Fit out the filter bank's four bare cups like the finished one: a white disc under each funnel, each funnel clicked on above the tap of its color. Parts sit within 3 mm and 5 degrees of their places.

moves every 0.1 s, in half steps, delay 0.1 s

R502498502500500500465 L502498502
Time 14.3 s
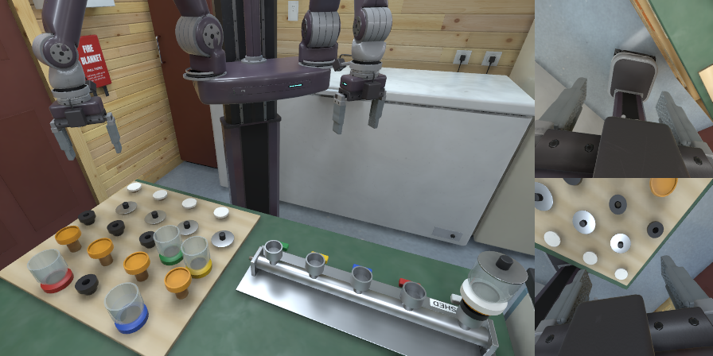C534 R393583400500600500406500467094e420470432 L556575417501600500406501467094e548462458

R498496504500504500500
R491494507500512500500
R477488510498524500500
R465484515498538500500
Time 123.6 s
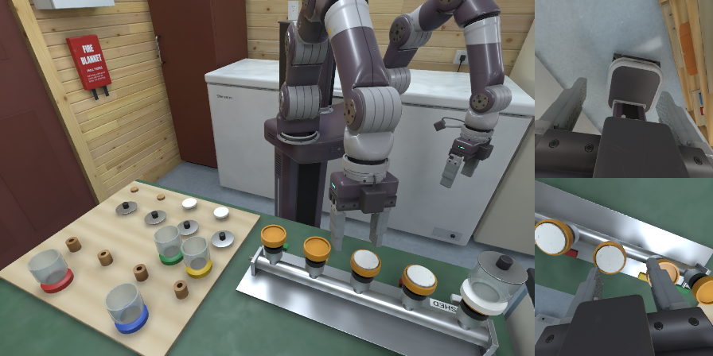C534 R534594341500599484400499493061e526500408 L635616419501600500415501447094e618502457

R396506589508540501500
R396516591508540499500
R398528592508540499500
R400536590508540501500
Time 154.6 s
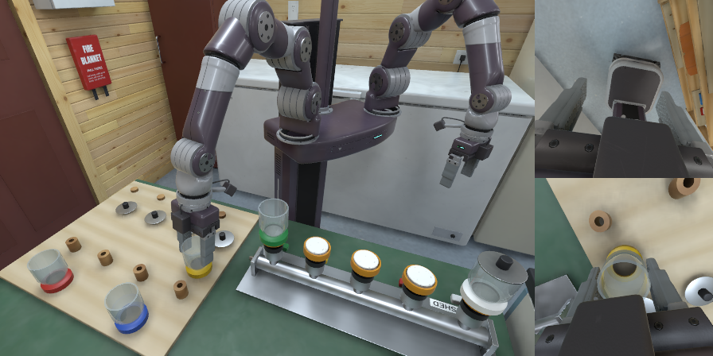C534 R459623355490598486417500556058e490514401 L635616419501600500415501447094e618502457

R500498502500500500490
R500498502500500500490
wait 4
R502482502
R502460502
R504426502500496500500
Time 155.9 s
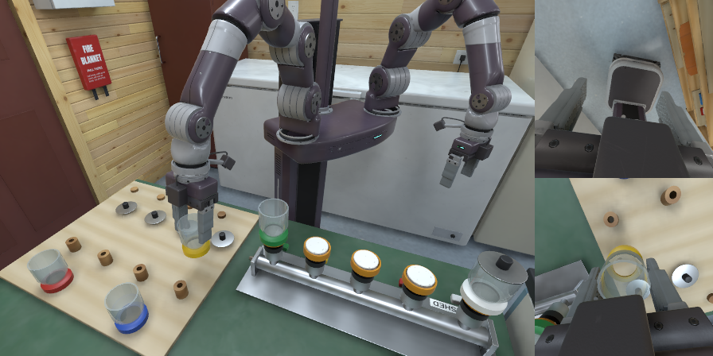C534 R461603355490598485415500553058e497504410 L635616419501600500415501447094e618502457

R572382498500478498500
R594400500502474500500
R612416502502470498500
R628438505500466498500
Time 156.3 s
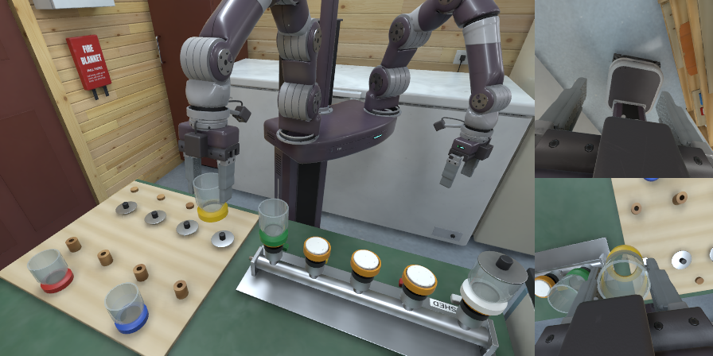C534 R475578354492598483408499539058e508494420 L635616419501600500415501447094e618502457

R636458504500464498500
R640480502500464498500
R639502496500464496500
R622528486500468496500
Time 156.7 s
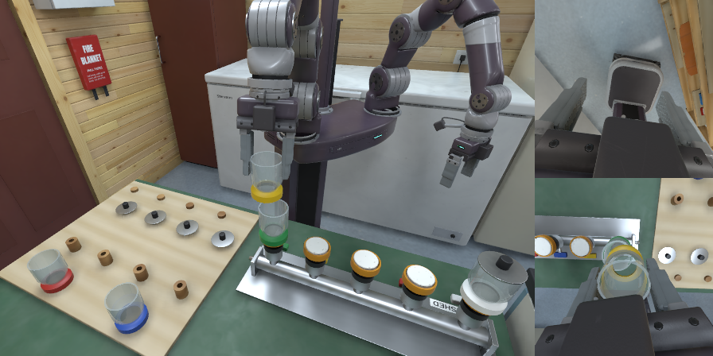C534 R503569354496598482401499515058e518490428 L635616419501600500415501447094e618502457

R598550476500472498500
R559566465500476498500
R526570458500480498500
R503554466498488498500
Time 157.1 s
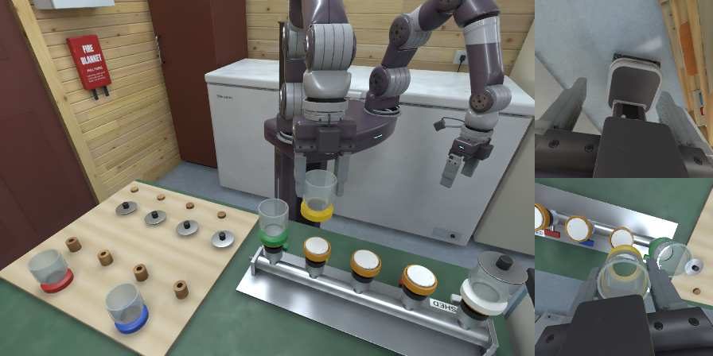C534 R524580347501599483400499492058e522494417 L635616419501600500415501447094e618502457

R496534480498494498500
R497514492498496500500
hold
R500498502
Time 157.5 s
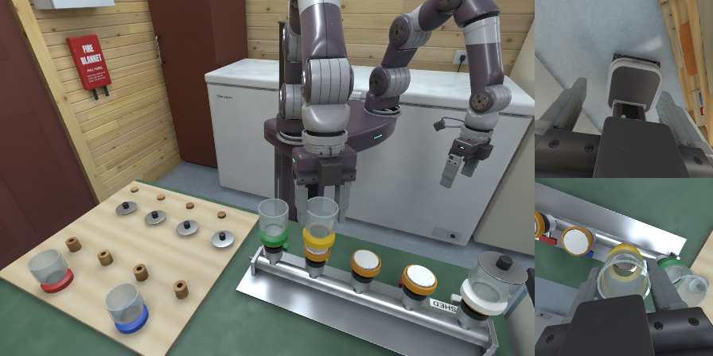C534 R523587343502598482401500488058e522496413 L635616419501600500415501447094e618502457

hold
R500500502
R500508502
R500518504
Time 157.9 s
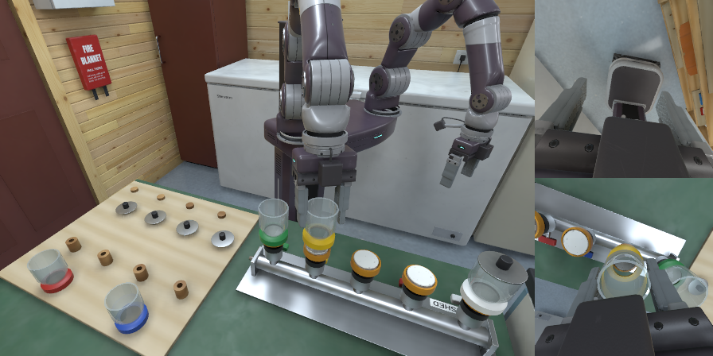C534 R523587343502598482401500488058e522496413 L635616419501600500415501447094e618502457

R500522504
R500520504
R500518502
R500514502500500500500
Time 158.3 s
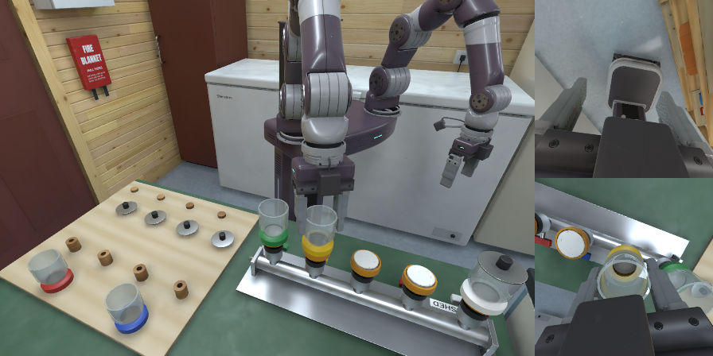C534 R523592343502598482401500488058e522497412 L635616419501600500415501447094e618502457

R500510502
R500506504
hold
R500502504
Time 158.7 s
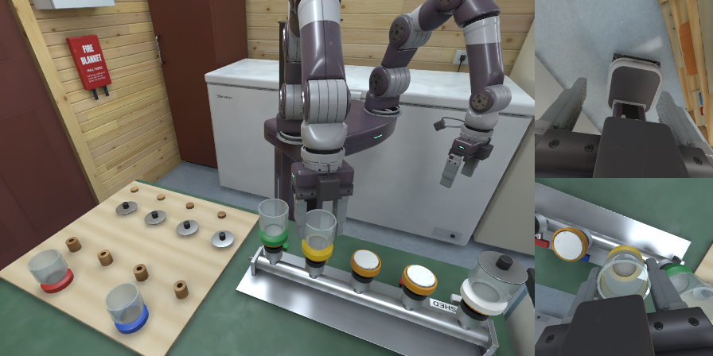C534 R523594343502598482401500488058e522498410 L635616419501600500415501447094e618502457

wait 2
R500510502
R500516502
R500522504
R500528504
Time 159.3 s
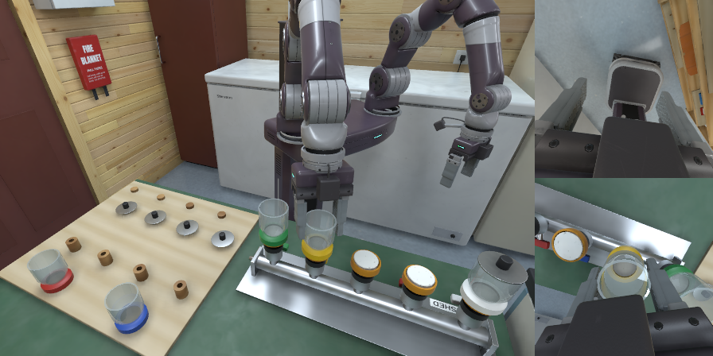C534 R523594343502598481401500488058e522498410 L635616420501600500415501447094e618502457

R498530504
hold
R497522506
R499514506
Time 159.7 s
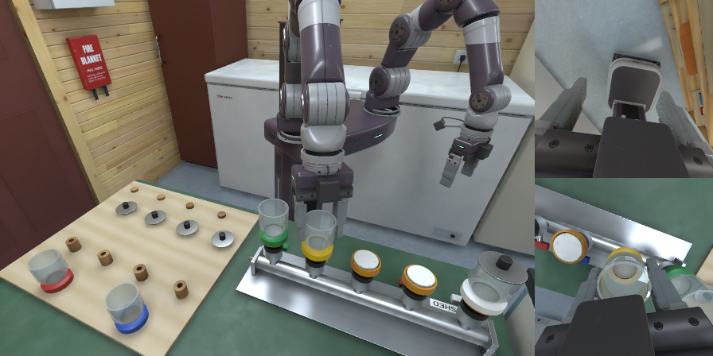C534 R523595343502598481401500488058e521499410 L635616420501600500415500447094e618502457

R499502506
R497492506
R498482504
R500476504
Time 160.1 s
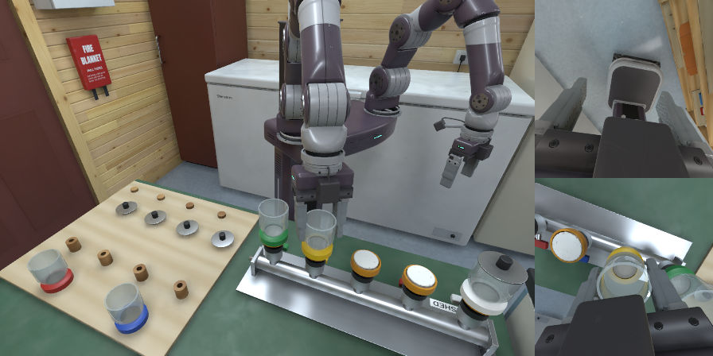C534 R523595343502598482401500488058e522499410 L635616419501600500415501447094e618502457

R502480504
R500486504
hold
R500496502
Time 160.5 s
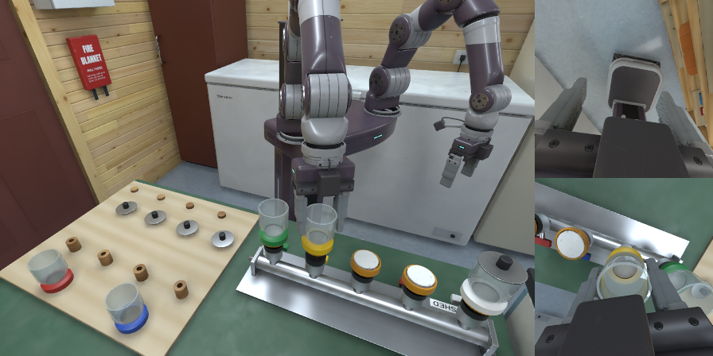C534 R523592343502598482401500488058e522497411 L635616419501600500415501447094e618502457

hold
hold
hold
R500508502
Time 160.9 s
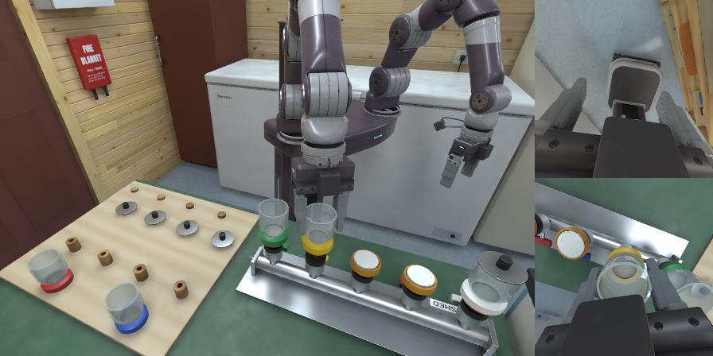C534 R523591343502598483401500488058e521497411 L635616419501600500415501447094e618502457

R500518500
R500520500
R500514502
R500504504498500500500
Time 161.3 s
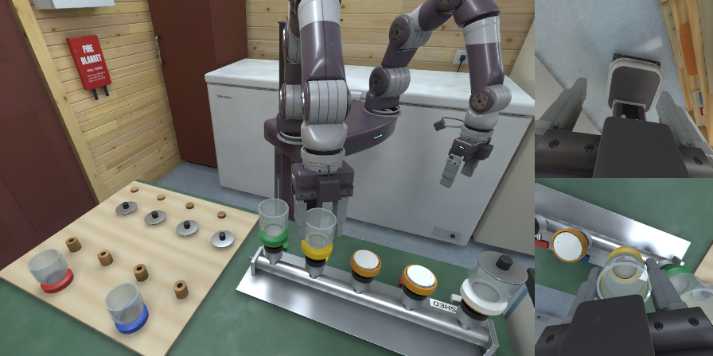C534 R523595343502598483401500488058e522499410 L635616419501600500415501447094e618502457

R500500504
hold
hold
R500500502500500500512
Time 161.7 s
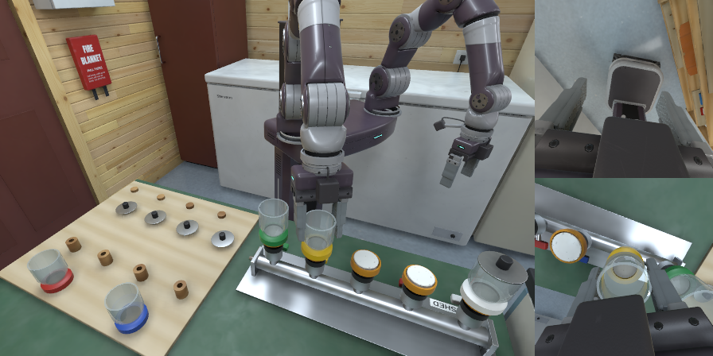C534 R523595343502598482401500488058e521499410 L635616419501600500415501447094e618502457

hold
hold
hold
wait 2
R502484502
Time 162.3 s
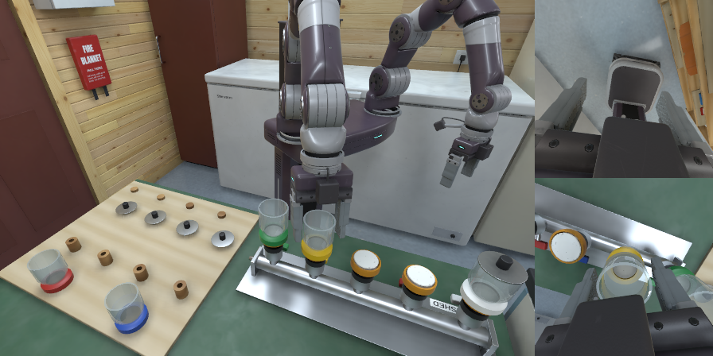C534 R523595343502598482401500488070e521499410 L635616419501600500415501447094e618502457

R500466502
R498444502
R492430501500502500507
R468434503498508500500
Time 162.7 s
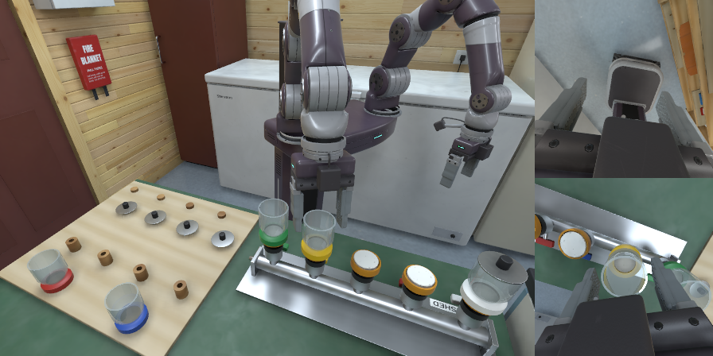C534 R523587343502598482401500488070e521497413 L635616419501600500415501447094e618502457

R436450502496514500500
R401470503492522499500
R375486503492528499500
R363502504490532501500
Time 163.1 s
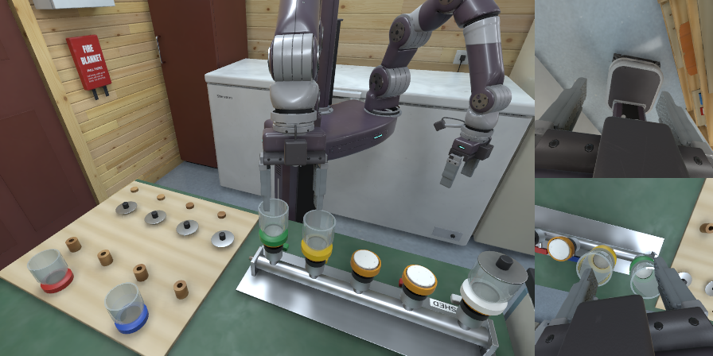C534 R504578343500597477400501503077e516494418 L635616419501600500415501447094e618502457

R363512504490532503500
R363520506490532503500
R363528506492530503500
R365534506492530505500
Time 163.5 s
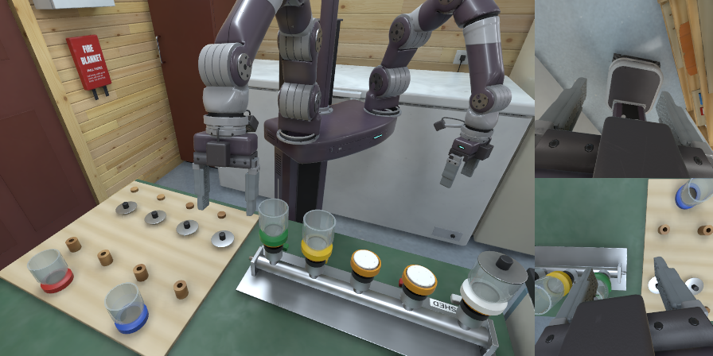C534 R475582344494596471403502525077e506496416 L635616419501600500415501447094e618502457

R367538509489532507500
R367542509489532507500
R369544509491530507500
R369544509491530507500
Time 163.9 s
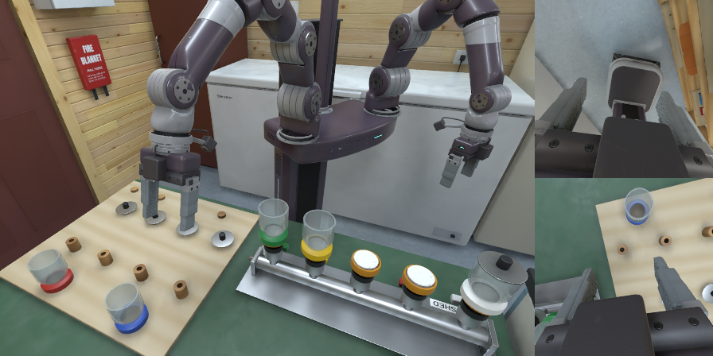C534 R450590345486594468410501543077e497501413 L635616419501600500415501447094e618502457

R369544509491530507500
R369544509491530507500
R367544509491530509500
R367542509491532509500
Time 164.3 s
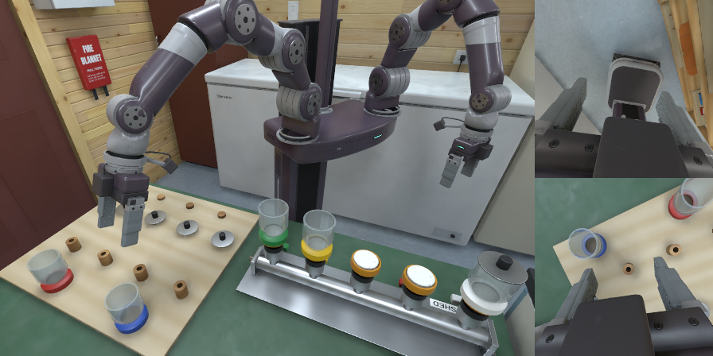C534 R422599347476591467421501561077e482511408 L635616419501600500415501447094e618502457

R369540509491530509500
R377536507493528509500
R391530509493526509500
R421522507495520508500
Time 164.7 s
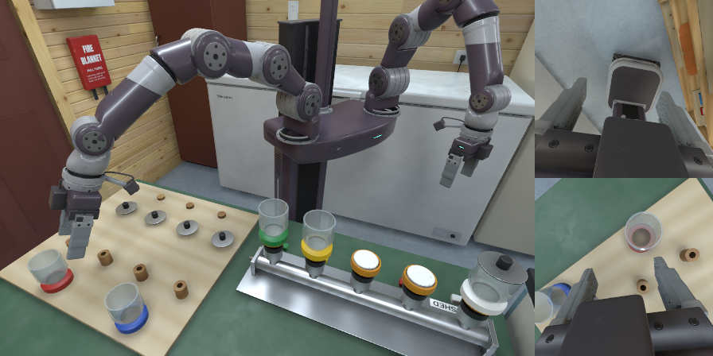C534 R396608348465588469435501576077e468527405 L634616419501600500415501447094e618502457

R451512504495512506500
R478504502
hold
hold
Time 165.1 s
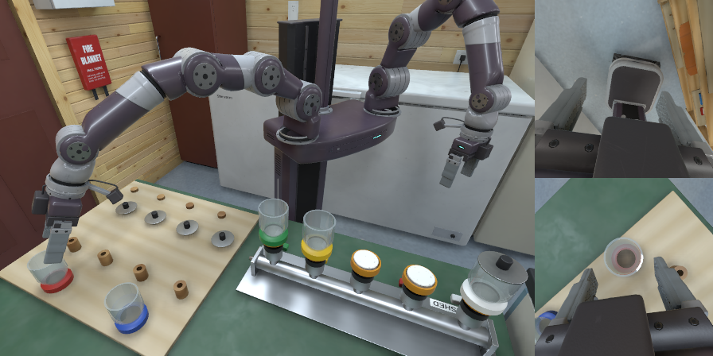C534 R386610349460587470441501581077e462536404 L635616419501600500415501447094e618502457

hold
hold
R494512497
R489524493
R485536489
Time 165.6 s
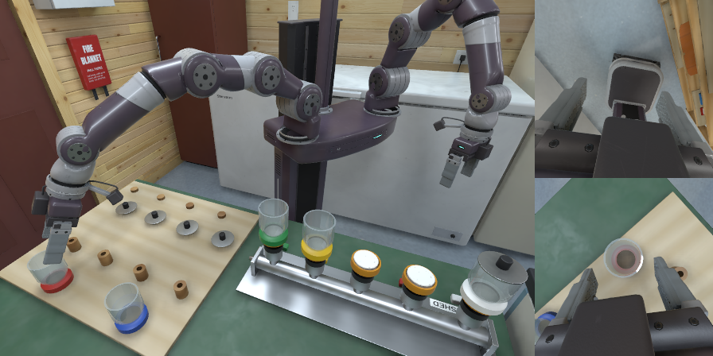C534 R386612348460587470441501581077e461539403 L635616419501600500415501447094e618502457

R481540486
R483540488
R485530491500500502500
R490516495
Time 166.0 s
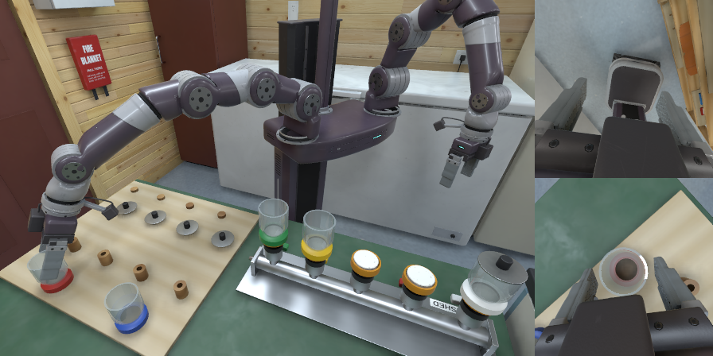C534 R382620346460587470441501581077e459548402 L634616419501600500415501447094e618502457

R496506498
R500500500
hold
hold
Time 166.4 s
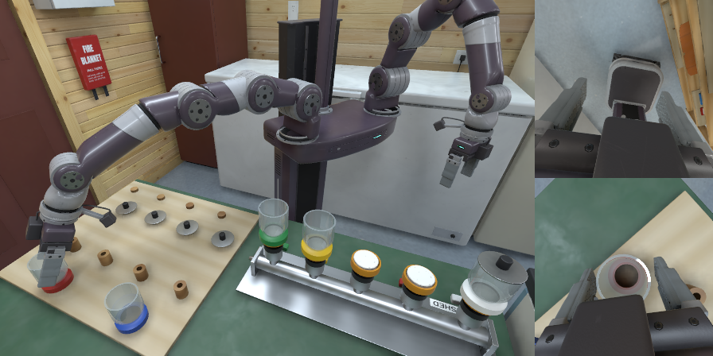C534 R381623345460587470441500581077e458553401 L635616419501600500415501447094e618502457

R502498502500500500460
R502498502500500500460
R500498502500500500460
R500498502500500500490
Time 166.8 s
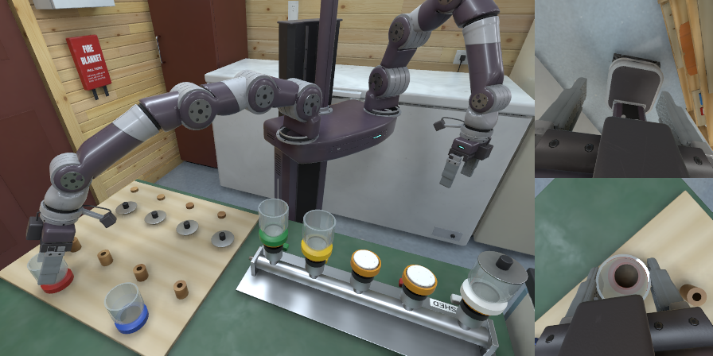C534 R381623345460587470441500581060e458553401 L635616419501600500415501447094e618502457

R502498502500500500490
R502498502500500500490
hold
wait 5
R504496502
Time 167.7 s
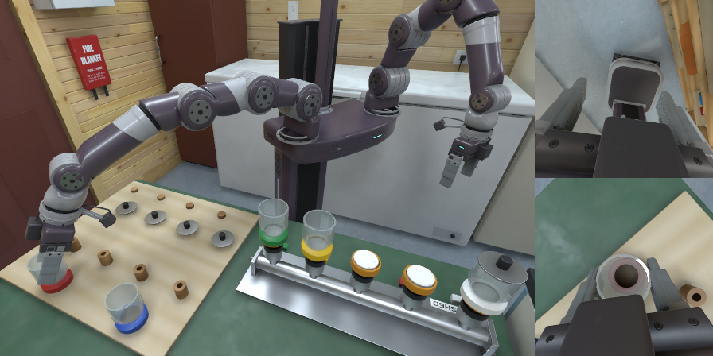C534 R381623345460587471441500581060e458553401 L635616419501600500415501447094e618502457

hold
hold
hold
R502488502
R506480503
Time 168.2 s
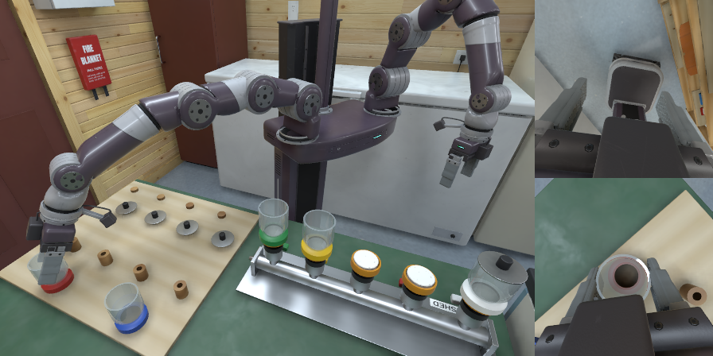C534 R381623345460587471441500581060e458552401 L635616419501600500415501447094e618502457

R524472500498496500500
R546468498500492500500
R577456493500486500500
R601448489500480500500
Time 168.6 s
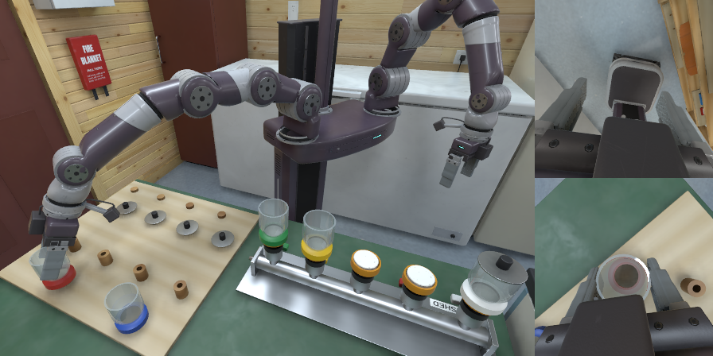C534 R387617344460586469438500579060e463539401 L635616419501600500415501447094e618502457

R617444488502476498500
R624444487502474496500
R626446483500474498500
R626446483500474498500
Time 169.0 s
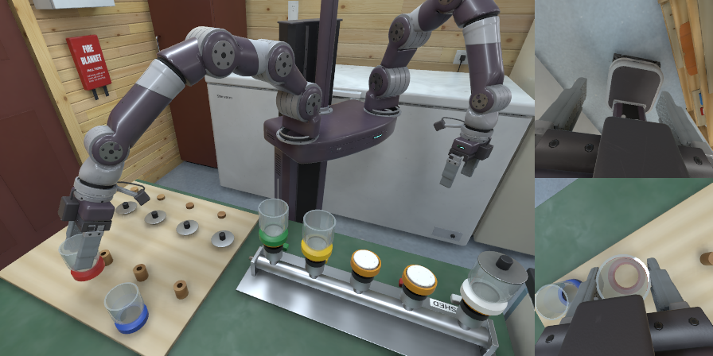C534 R408607341465586463427500569060e473524403 L635616419501600500415501447094e618502457

R626448483502474498500
R626448481502472498500
R628452479500472498500
R628454477500474498500
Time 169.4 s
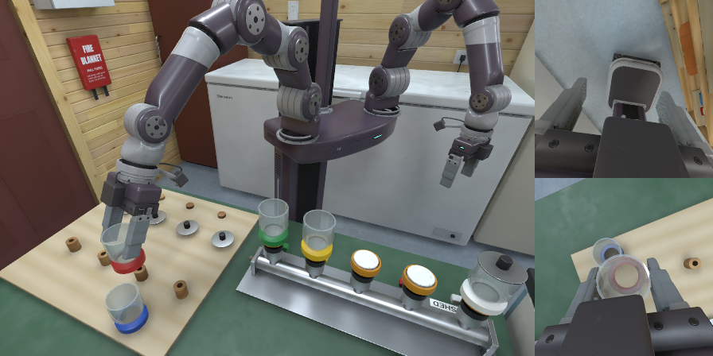C534 R435597337472586458416499554060e488510407 L635616419501600500415501447094e618502457

R630456477502474498500
R631458475502472498500
R631462475500472498500
R633468473500472496500
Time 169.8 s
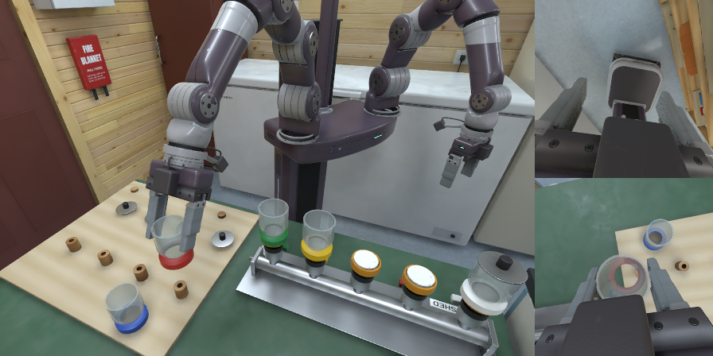C534 R465587330482586453406499535060e504501411 L635616419501600500415501447094e618502457

R635474474500472498500
R635482474500472498500
R636492478500472498500
R638498482500470498500
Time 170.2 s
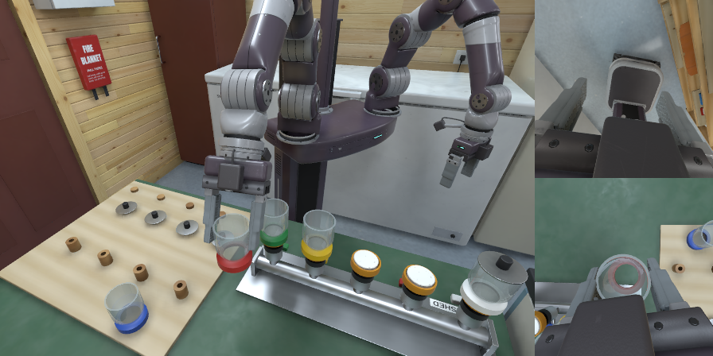C534 R489583325490587451402499518060e511499411 L635616419501600500415501447094e618502457

R638504488500470498500
R639510494500472498500
R639512500500472498500
R640512504500472498500
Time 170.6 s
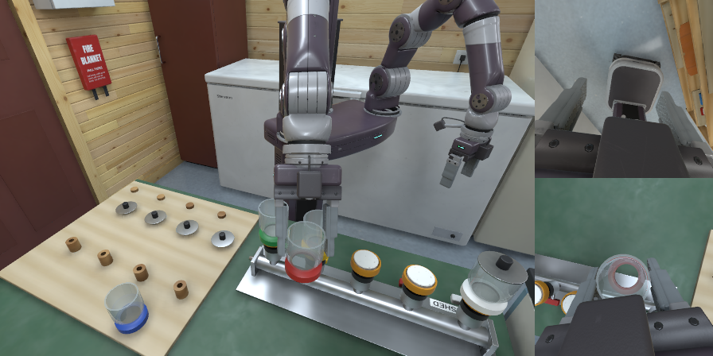C534 R522585321501587451400499496060e522499410 L635616419501600500415501447094e618502457

R640508510498472498500
R637506514498472498500
R627504515500474498500
R613500514502476498500
